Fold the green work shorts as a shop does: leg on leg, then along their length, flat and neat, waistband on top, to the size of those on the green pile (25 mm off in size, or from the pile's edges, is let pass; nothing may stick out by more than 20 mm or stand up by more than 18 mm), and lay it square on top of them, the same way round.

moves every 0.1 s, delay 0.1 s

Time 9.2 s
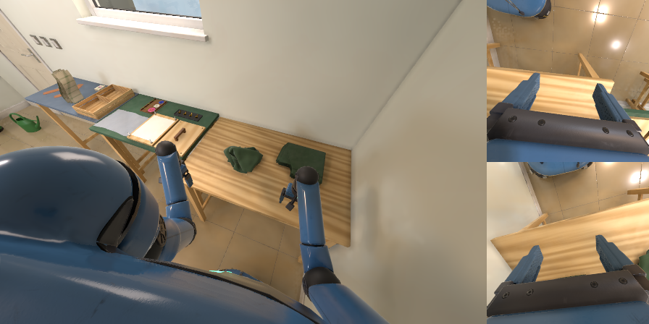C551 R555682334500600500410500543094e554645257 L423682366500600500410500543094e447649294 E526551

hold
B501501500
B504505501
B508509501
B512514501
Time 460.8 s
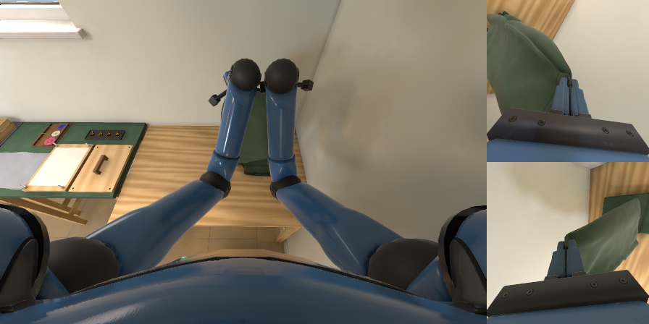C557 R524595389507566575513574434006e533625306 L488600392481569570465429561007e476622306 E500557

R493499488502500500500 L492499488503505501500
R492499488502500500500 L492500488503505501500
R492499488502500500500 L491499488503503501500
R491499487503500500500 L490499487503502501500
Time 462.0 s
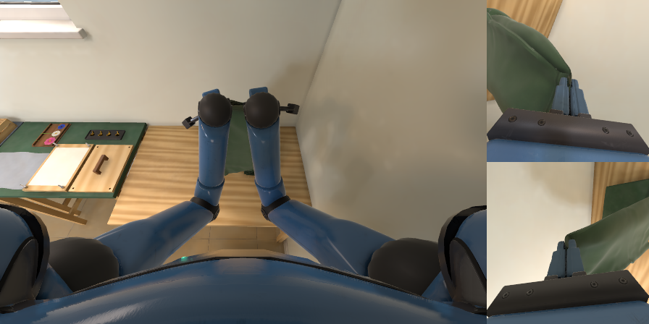C557 R511594369505556583513582444006e525634291 L474600373486559580473420554006e467637292 E500557

R491500487503500500500 L491500487503500502500
R492500489503499500500 L492500490504500502500
R494500492504499500500 L494500493504501501500
R497501495 L497501495503501501500
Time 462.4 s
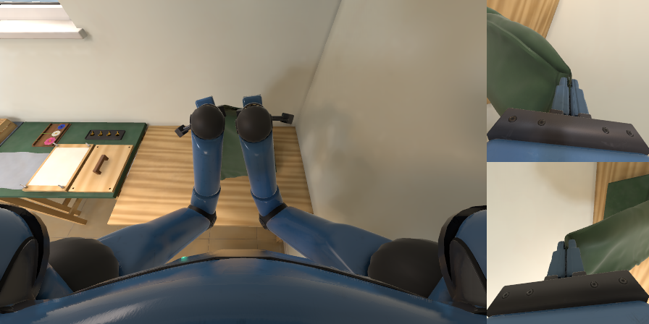C557 R507595365504553585513584447006e524636287 L471600368485555582475417550006e465639288 E500557

R499503498 L499503498
R500507500499500500500 L500507500499500500500
R501511501498500500500 L500511501498500499500
R501514501498500500500 L500514501498500499500
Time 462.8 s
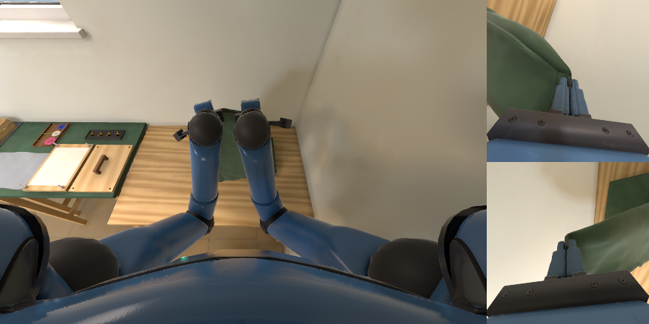C557 R507597364504552585513584448006e526638284 L470602367486554583476417550006e463642284 E500557

R501516501498500500500 L501516500498500500500
R501517500498501500500 L501517500498500500500
R501516500498501500500 L501517501498500500500
R500516501498500499500 L500515501498500499500
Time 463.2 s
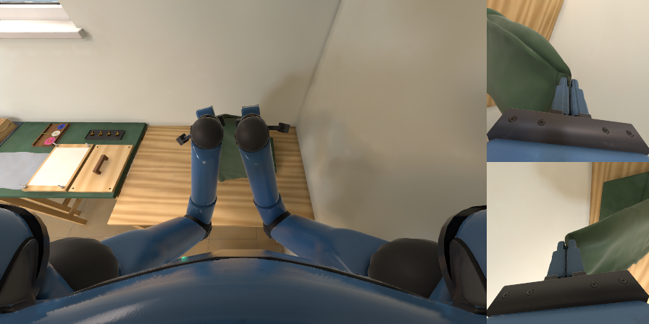C557 R507605364505555584513583445006e528641281 L470610368486557581475419553006e461644280 E500557

R501515502498500500500 L501515502498500499500
R502515503498500500500 L501515504498500500500
R502515505498500500500 L502514505498500500500
R503515506498501501500 L503514506497500500500
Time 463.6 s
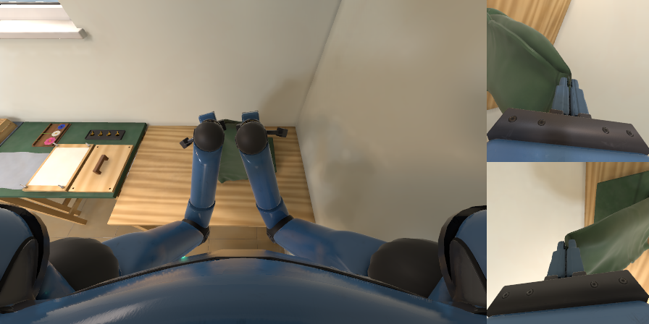C557 R507612366505558582513581442006e531643279 L470617369487560579474421556006e459645278 E500557

R503515506497501501500 L503514506497499500500
R503515507497500500500 L503514507498499500500
R503514507498500500500 L502513507498500500500
R503512506498500500500 L502512506497500500500
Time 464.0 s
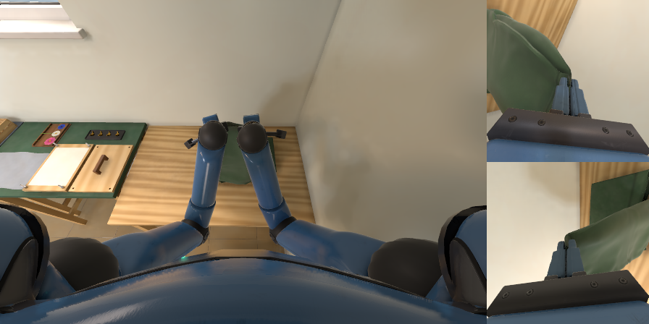C557 R509619369505561579512578439006e533643278 L472623372486563576474423559006e459645278 E500557

R502509505497500500500 L502509505497499500500
R501507503 L501507503498499500500
R501504501499501501500 L501503501
L500500500
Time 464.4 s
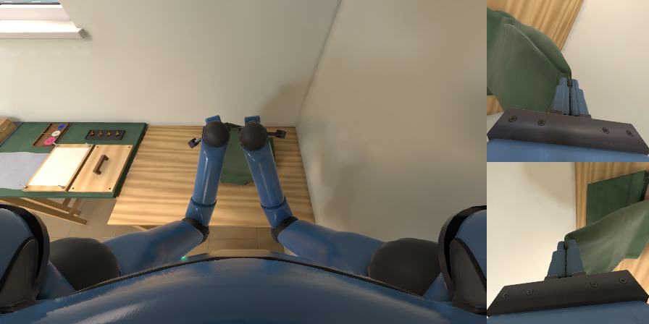C557 R509623371505563577512576436006e534643278 L472627374486566574473426561006e459645278 E500557

R500498499500500500500
hold
hold
hold
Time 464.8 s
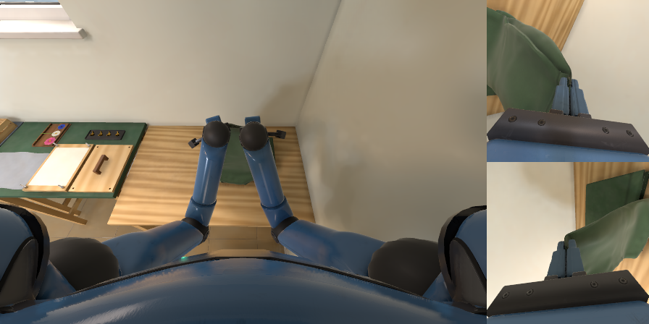C557 R509623371505564577511576436006e534643279 L472627375486566574473426561006e459645279 E500557

hold
hold
hold
hold
